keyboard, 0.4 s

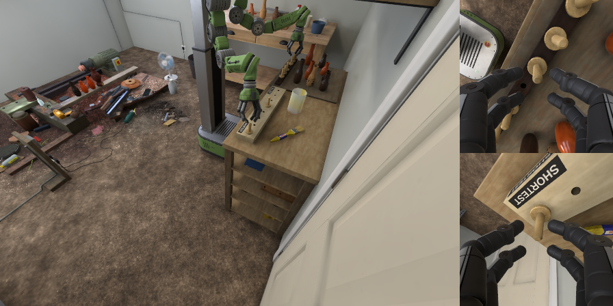R 106 604 764, 4 91 -42, 93 12 35, 28, tips 19 -22 147, 18 22 146, -18 22 147, -18 -22 147. L 502 592 1568, 0 100 0, 100 0 3, 31, tips 18 23 146, 18 -23 146, -18 -23 146, -18 23 147. Base. Camera 1514, 1 75 66, 100 -1 0

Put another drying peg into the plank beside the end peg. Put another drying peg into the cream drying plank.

R> d21 r14 w46 i4 q7 j2 z3 index 0 1 0 L> d1 s1
